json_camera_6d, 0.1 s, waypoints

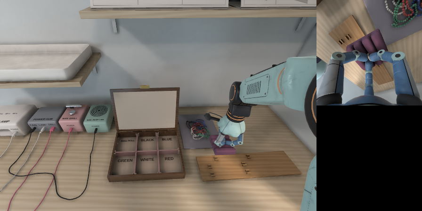R 275 157 632, 1 77 63, 84 -36 42, 5, tips 0 -12 132, 10 4 131, -8 4 132. Base. Head -8 39. Camera 1407, 0 -77 -64
{"arm": {"position": [0.275, 0.157, 0.632], "rotation": [-0.548, -0.524, 0.652, 0.836, -0.356, 0.417], "gripper": 0.005, "thumb": [0.000, -0.012, 0.132], "index": [0.010, 0.004, 0.131], "middle": [-0.008, 0.004, 0.132]}, "base": [0.000, 0.000, 0.000], "head": [-0.138, 0.689]}

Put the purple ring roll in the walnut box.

{"arm": {"position": [0.200, 0.150, 0.640], "rotation": [-0.563, -0.522, 0.641, 0.826, -0.359, 0.434], "gripper": 0.000, "thumb": [0.000, -0.006, 0.128], "index": [-0.001, 0.001, 0.125], "middle": [0.000, 0.000, 0.125]}, "base": [0.001, 0.000, 0.000], "head": [-0.138, 0.687]}
